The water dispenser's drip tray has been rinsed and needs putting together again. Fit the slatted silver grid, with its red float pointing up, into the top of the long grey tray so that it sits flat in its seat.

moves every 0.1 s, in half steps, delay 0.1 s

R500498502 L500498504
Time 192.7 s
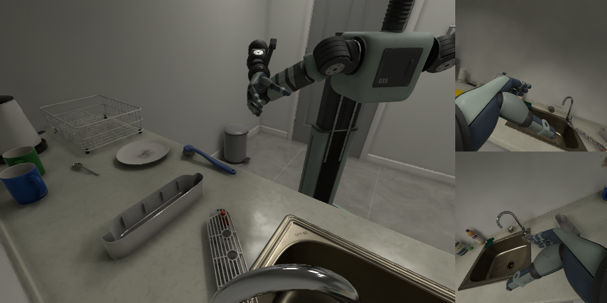C530 R536544387558534426418521446081t513490603i518589604m503590605r489590602e542565481 L672526359404524484493536593081t513510603i518411604m503411605r489410602e748482425

Rm500499500
Ri498500500m500484499r500491501
R502500504i496500500m500463488r500464495 L502500502
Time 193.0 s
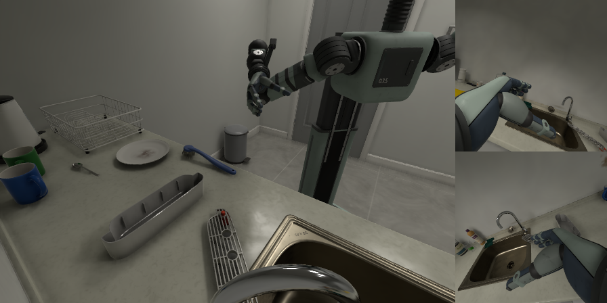C530 R536544387558534426418521446081t513490603i518589604m503589605r489590602e542565481 L672526360404525484493536593081t513510603i518411604m503411605r489410602e748482425

Ri496500500m501453468r502447473
Ri497500500m502465463r502457456
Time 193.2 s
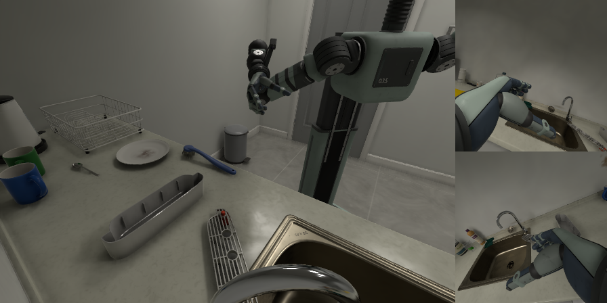C530 R536544387558534426418521446073t513490603i515589604m503562599r489565601e542565481 L672526359404525484493536593081t513510603i518411604m503411605r489410602e748482425

Rr502481464
Rr501496481
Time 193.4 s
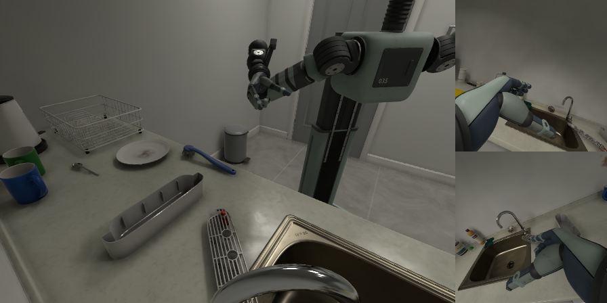C530 R536544387558534426419521446061t513490603i513589604m505538572r491534569e542565481 L672526359404525484493536593081t513510603i518411604m503411605r489410602e748482425

Rm500499494
Rm500500496r500500495
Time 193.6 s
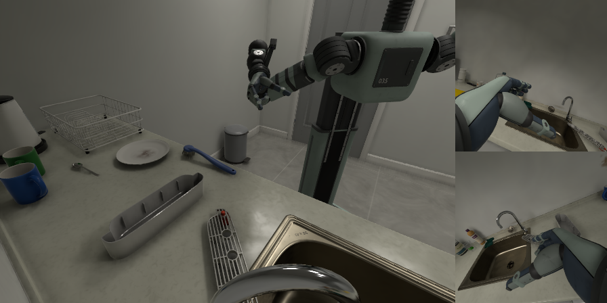C530 R536544387558534426419521446060t513489603i513589604m505536566r492533560e542565481 L672526359404525484493536593081t513510603i518411604m503411605r489410602e748482425

R495500492504496504500t500503501i500497501e488484501
R489504477511490509500t500507501i500493501e468456500
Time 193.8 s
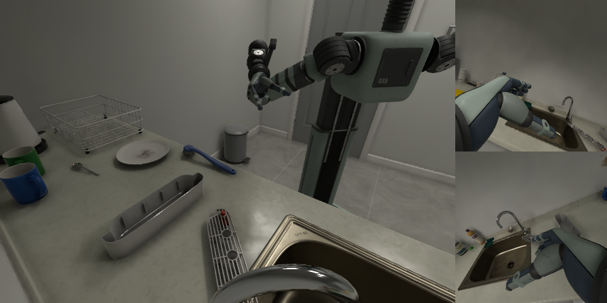C530 R536544387558534426419521446060t513489603i513589604m505536563r492533557e542565481 L672526359404525484493536593081t513510603i518411604m503411605r489410602e748482425

R482510462518482516500t500510501i500491501e451430495
R476516450523478522500t500511500i500490500e442410484
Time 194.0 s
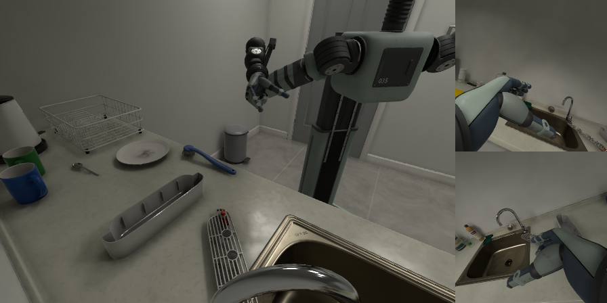C530 R535545384560540431420521443053t513494604i513583605m505536563r491534556e539561481 L672526359404524484493536593081t513510603i518411604m503411605r489410602e748482425

R475518442525474527500t500511500i500490500e438392469
R477520442528470531500t500511500i500490500e445392456
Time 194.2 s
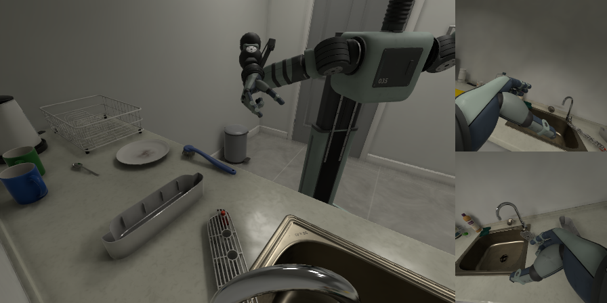C530 R532548379562552441424520438043t513501604i513577605m505536563r491534555e533552480 L672526359404524484493536593081t513510603i518411604m503411605r489410602e748482425

R480522444526468533500t500506500i500494500e453406437
R482524448524470534500t500505500i500495500
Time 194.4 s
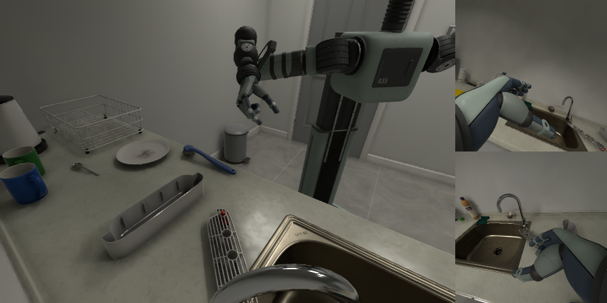C530 R529550373561564454430518431033t513508605i513571605m505536563r491534555e527540475 L672526359404525484493536593081t513510603i518411604m503411605r489410602e748482425

R482524450524470536500t500503500i500496500m500500499
R485524453522470538500t501514499i501486499m500500498r500500498
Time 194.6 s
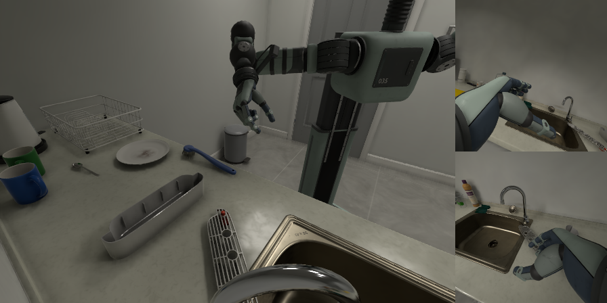C530 R527553368557575467436516425030t513510604i513568605m505536563r491534555e523532467 L672526359404525484493536593081t513510603i518411604m503411605r489410602e748482425

R485526455521468540500t500501500i500499500m500500499r501500500e485456421
R487528457519468540500r500500501e493464424
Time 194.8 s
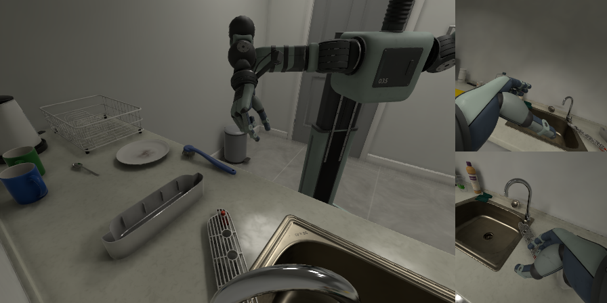C530 R525557363549585480443514419020t513516604i514561605m505537562r491534554e521528458 L672526359404525484493536593081t513510603i518411604m503411605r489410602e748482425

R489528457517470540500m500500501r500500501
R487528459513470541500
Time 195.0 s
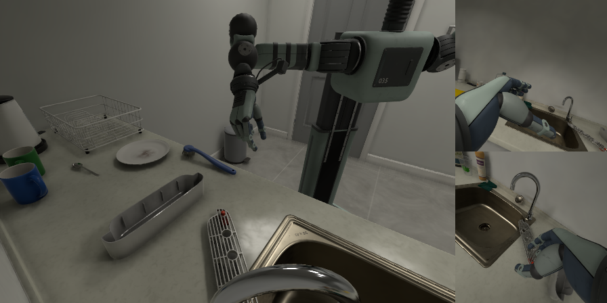C530 R522560359538592491451512413025t513513604i513565605m505536562r492534555e520523450 L672526359404525484493536593081t513510603i518411604m503411605r489410602e748482425

R488530461511468541500
R488532463511468541500
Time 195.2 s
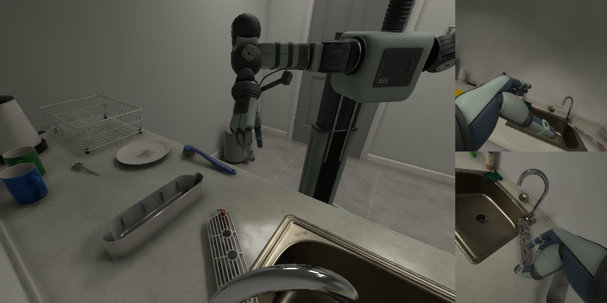C530 R520563354525597499460509409027t513512605i513566605m505536562r492534556e520522443 L672526359404525484493536593081t513510603i518411604m503411605r489410602e748482425

R490534463509470543500
R490536463505470546500
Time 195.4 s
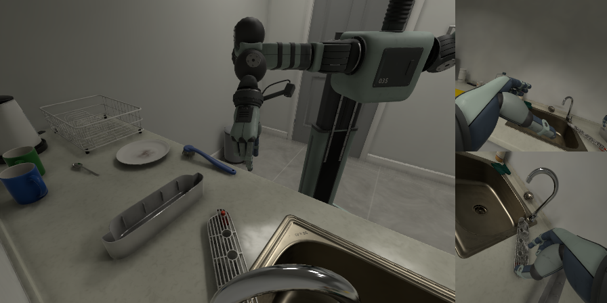C530 R518567350510599505470507405027t513512605i513566605m505536562r492534556e520522437 L672526359404525484493536593081t513510603i518411604m503411605r489410602e748482425

R490538463503468544500
R488538467501468544500
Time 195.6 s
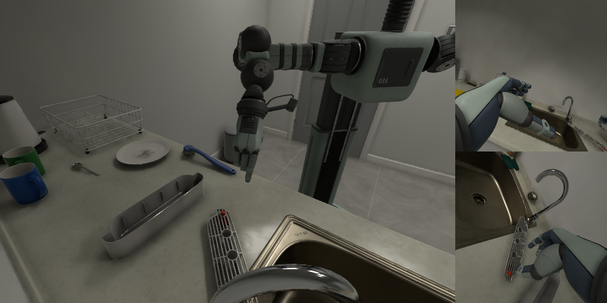C530 R517571346493600507480505402027t513512605i513566605m505536562r492534556e521522433 L672526359404525484493536593081t513510603i518411604m503411605r489410602e748482425

R488542467499468544500
R488546465497468545500
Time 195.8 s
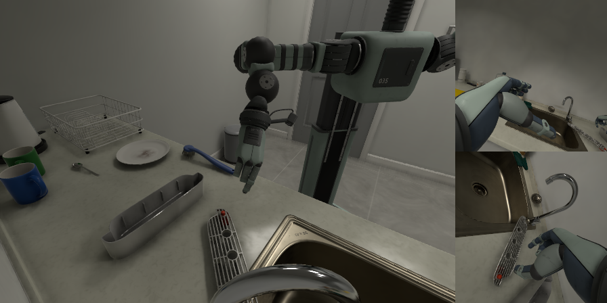C530 R515575342476597505491503400027t513512605i513567605m505536562r492534556e522523430 L672526359404525484493536593081t513510603i518411604m503411605r489410602e748482425

R488548465495470541500
R486550469492472539500
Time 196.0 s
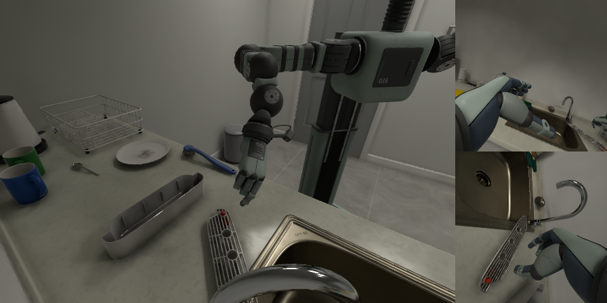C530 R513580338461592500502501400027t513512605i513567605m505537562r492534556e522524429 L672526359404525484493536593081t513510603i518411604m503411605r489410602e748482425

R487550471494476533500
R489546473495482525500
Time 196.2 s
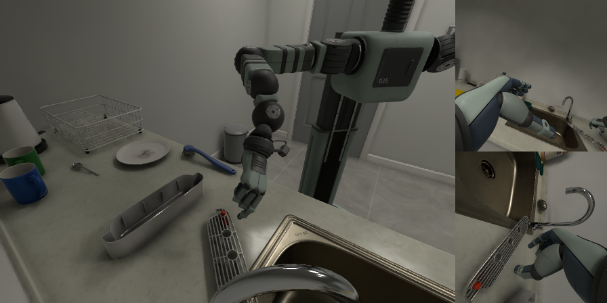C530 R511586334449586494512500401027t513512605i513567605m505537562r492534556e522525428 L672526359404525484493536593081t513510603i518411604m503411605r489410602e748482425

R491540477496488515500
R492532483
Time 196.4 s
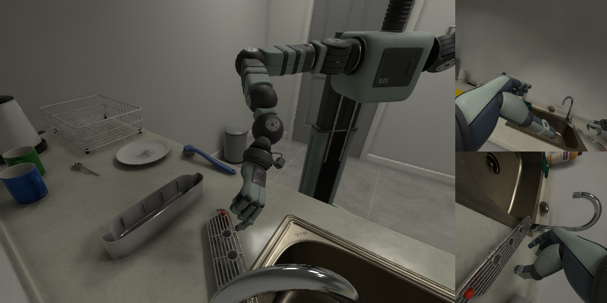C530 R509591331443582490518500402027t513512605i513567605m505537562r492534556e523526426 L672526359404525484493536593081t513510603i518411604m503411605r489410602e748482425

R495520491
R500506496498500500500
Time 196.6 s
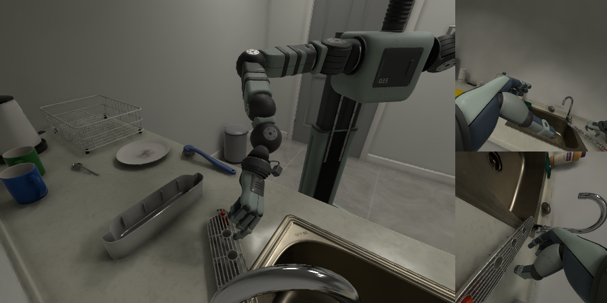C530 R508594329443581488519499402027t513512605i513567605m505537562r492534556e523527424 L672526359404525484493536593081t513510603i518411604m503411605r489410602e748482425

hold
R502496504
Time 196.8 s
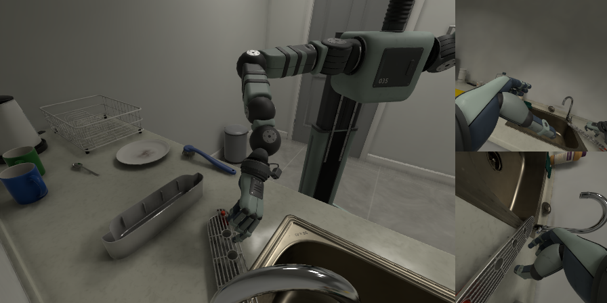C530 R508595328443581488519499402027t513512605i513567605m505537562r492534556e524528423 L672526359404525484493536593081t513510603i518411604m503411605r489410602e748482425

hold
R498508502
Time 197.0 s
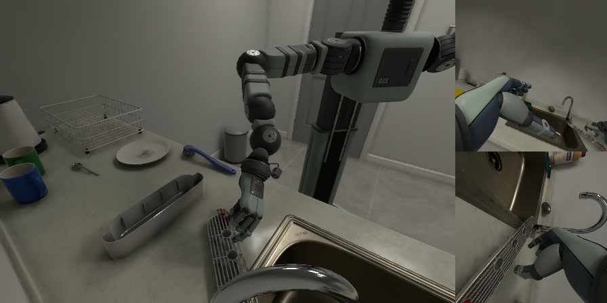C530 R508595329443581488519499402027t513512605i513567605m505537562r492534556e524528423 L672526359404525484493536593081t513510603i518411604m503411605r489410602e748482425

R494524501500498500500
R492534501500496502500
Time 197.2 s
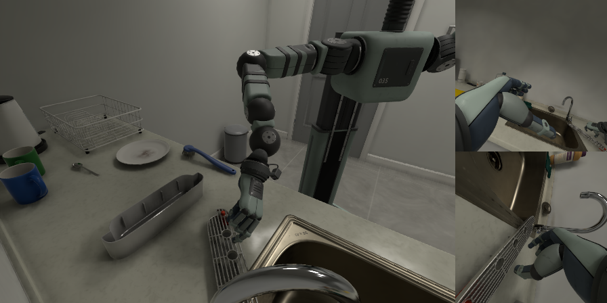C530 R508596328443581488519499402027t513512605i513567605m505537562r492534556e524528423 L672526359404525484493536593081t513510603i518411604m503411605r489410602e748482425

R492534501500496500500
R496532500
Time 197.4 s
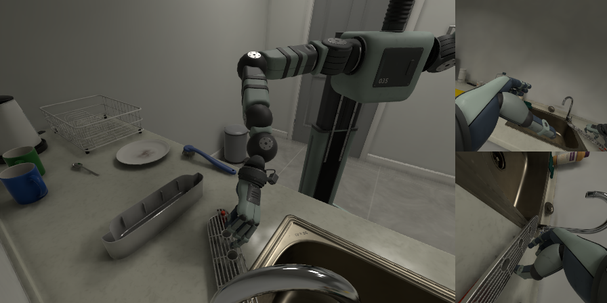C530 R507600328443581487521499402027t513512605i513567605m505537562r492534556e524529422 L672526359404525484493536593081t513510603i518411604m503411605r489410602e748482425

R500526502
R502518502
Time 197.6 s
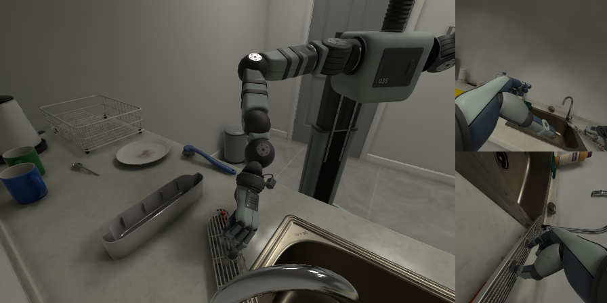C530 R506604328443581487521499402027t513512605i513567605m505537562r492534556e525530421 L672526359404525484493536593081t513510603i518411604m503411605r489410602e748482425

R502514502
R502508502
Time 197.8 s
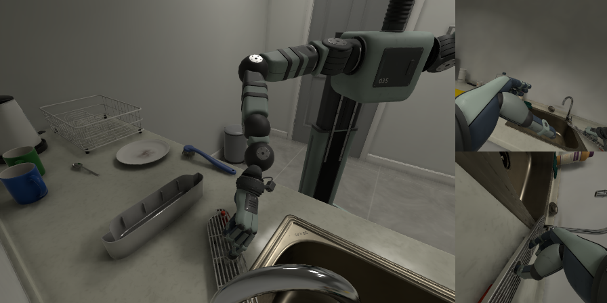C530 R507606328443581487521499402027t513512605i513567605m505537562r492534556e525531420 L672526359404525484493536593081t513510603i518411604m503411605r489410602e748482425

hold
hold
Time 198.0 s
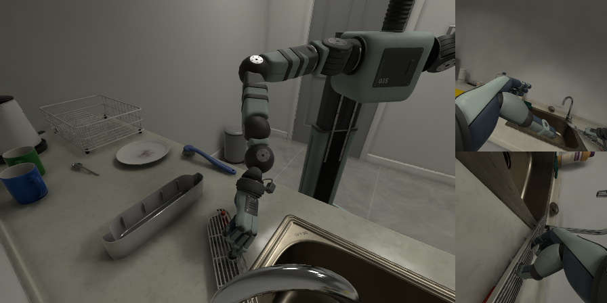C530 R507607328443581487521499402027t513512604i513567605m505537562r492534556e525531420 L672526359404525484493536593081t513510603i518411604m503411605r489410602e748482425

hold
Ri499501500
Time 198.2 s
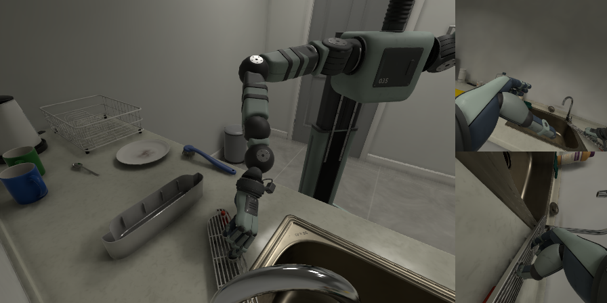C530 R507607328443581487521499402027t513512604i513567605m505537562r492534556e525531420 L672526359404525484493536593081t513510603i518411604m503411605r489410602e748482425

hold
R502496504
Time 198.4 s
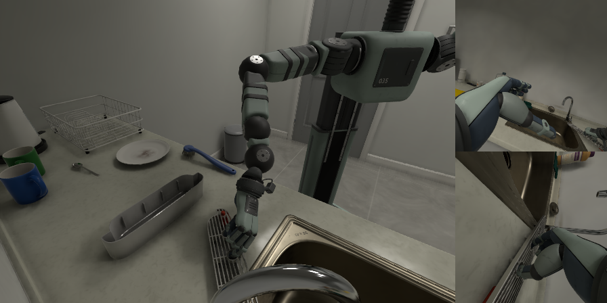C530 R507607328443581487521499402027t512512604i513567605m505537562r492534556e525531420 L672526359404525484493536593081t513510603i518411604m503411605r489410602e748482425

hold
R502496504
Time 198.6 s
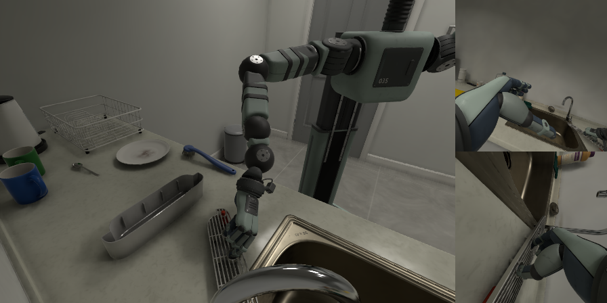C530 R507607328443581487521499402028t512512604i512567605m505537562r492534556e525531420 L672526359404525484493536593081t513510603i518411604m503411605r489410602e748482425

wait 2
R502500502t500502500i500498500
R502500500t500505500i500495500
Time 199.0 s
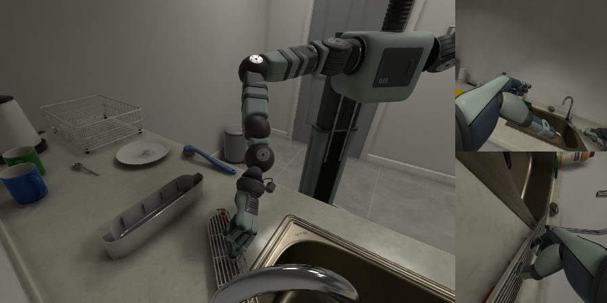C530 R507606328443581487521499402028t513512604i512567605m505537562r492534556e525531420 L672526359404525484493536593081t513510603i518411604m503411605r489410602e748482425

R502500500t500505500
Rt500505500i500495500
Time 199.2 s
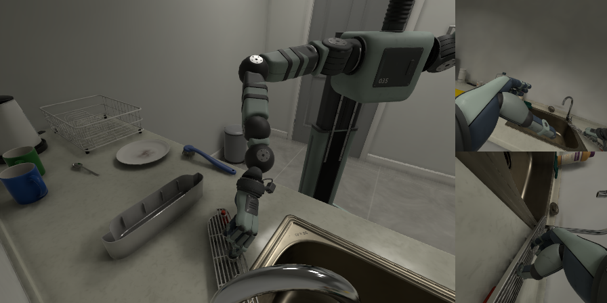C530 R507607328443581487521499402025t512513605i512566605m505536562r492534556e525531420 L672526359404525484493536593081t513510603i518411604m503411605r489410602e748482425

Rt500504500i500495500
R500496502t500499500i500498500
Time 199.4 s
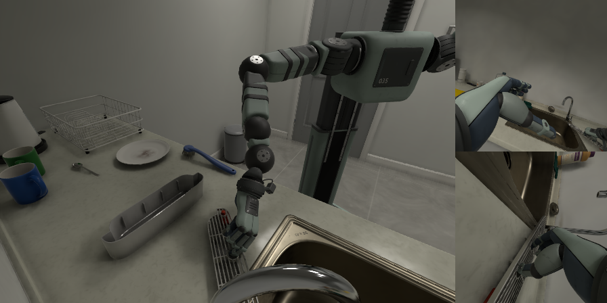C530 R507607328443581487521499402021t513516605i512563605m505536562r492534556e525531420 L672526359404525484493536593081t513510603i518411604m503411605r489410602e748482425

R500484502t500504499i501495499
R500468504t501509498i502491498m500500498r500500498
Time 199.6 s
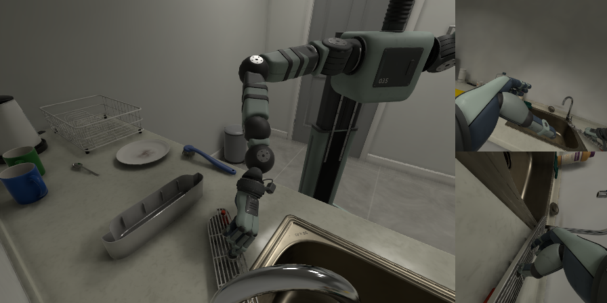C530 R507607328443581487521499402021t513515605i512562605m505536562r492534556e525531420 L672526359404525484493536593081t513510603i518411604m503411605r489410602e748482425

R499450506t501514497i502488497m500500497
R493436509i501489498r500500497
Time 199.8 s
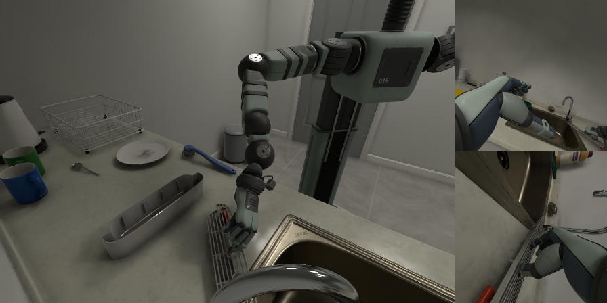C530 R507603328443581487521499402019t513517604i513561605m505536561r492534554e525530421 L672526359404525484493536593081t513510603i518411604m503411605r489410602e748482425

R484424516500508500500i501488498m500500497
R476420523500516500500r500500498
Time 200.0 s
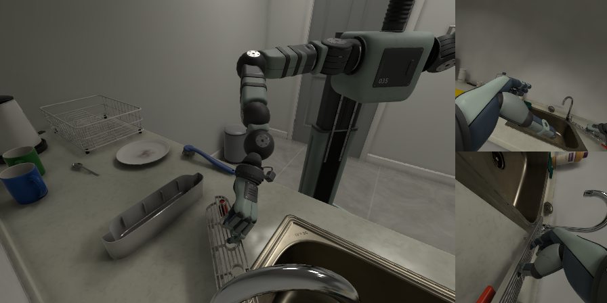C530 R505596329443581487521499402018t513518604i513561605m505536560r492534553e524528423 L672526359404525484493536593081t513510603i518411604m503411605r489410602e748482425

R471428529500526500500m500500497r500500498
R464442534500534500500
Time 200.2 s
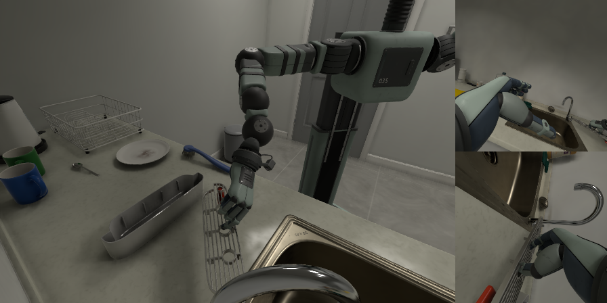C530 R502588332442581491513499401018t513518604i513561605m505537558r492534552e523526426 L672526359404525484493536593081t513510603i518411604m503411605r489410602e748482425

R460456535500538500500m500500497r500500498
R458464535500540500500
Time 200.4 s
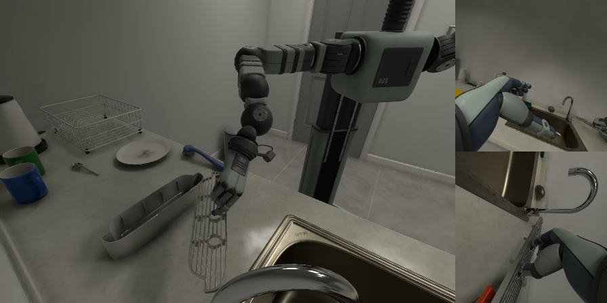C530 R498582336442581499500499400018t513518604i513561605m505537556r492534551e522525428 L672526359404524484493536593081t513510603i518411604m503411605r489410602e748482425

R458474537502540502500t501512498m500500498r500500498
R458480537502540502500
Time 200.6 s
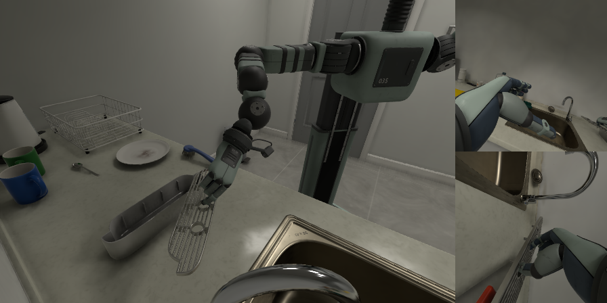C530 R493579340442581508486499401018t513518604i513561605m505537555r492534550e522525428 L672526359404525484493536593081t513510603i518411604m503411605r489410602e748482425

R456486539500538500500m500501498r500501498
R452492542500538500500
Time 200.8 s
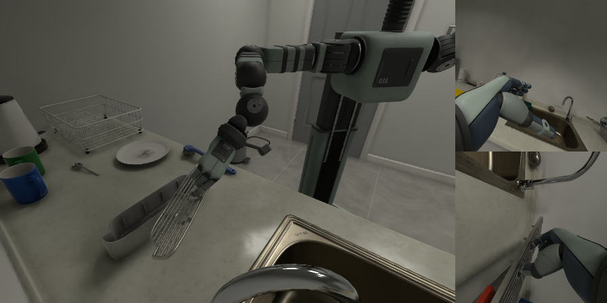C530 R488578343443581516472500404018t513518604i513561605m505537554r492534549e523524426 L672526359404525484493536593081t513510603i518411604m503411605r489410602e748482425

R451496544500538500500
R452498542500536500500
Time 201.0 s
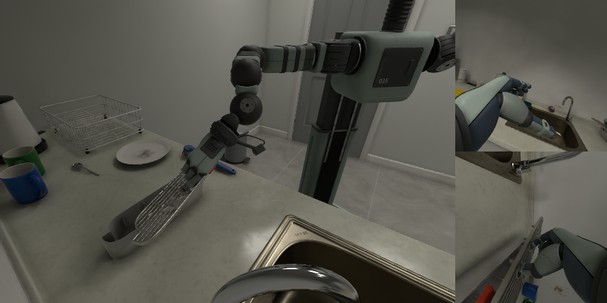C530 R483577348446581524459500409019t513518604i513561605m505537553r492535548e523524426 L672526359404525484493536593081t513510603i518411604m503411605r489410602e748482425

R456502539502530502500i501488497r500501499
R460504537502526502500
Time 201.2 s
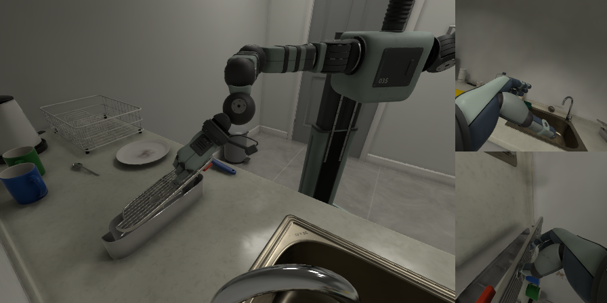C530 R478577352450581531448500415019t513518604i513561605m505538553r492535547e523524424 L672526359404525484493536593081t513510603i518411604m503411605r489410602e748482425

R467506532500518500500
R475506525498510500500
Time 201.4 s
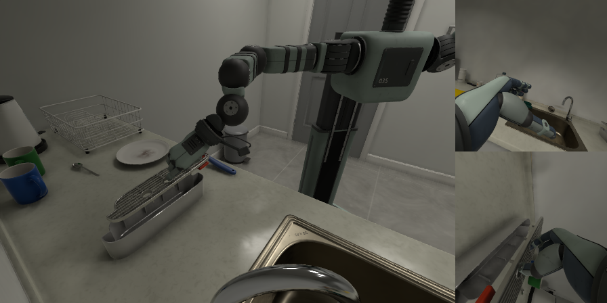C530 R474578356453581536440500420019t513518604i513561605m505538553r492536547e524524423 L672526359404525484493536593081t513510603i518411604m503411605r489410602e748482425

R486502516
hold
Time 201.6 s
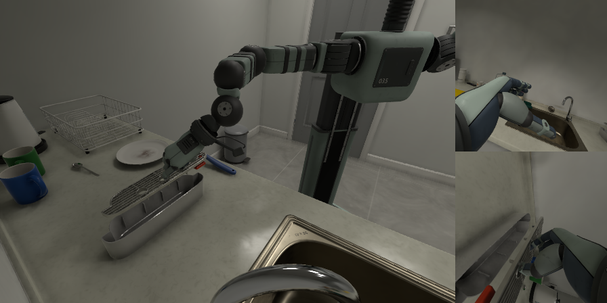C530 R471579358454581536438500421019t513518604i513561605m505538553r492536547e523524424 L672526359404525484493536593081t513510603i518411604m503411605r489410602e748482425

hold
hold
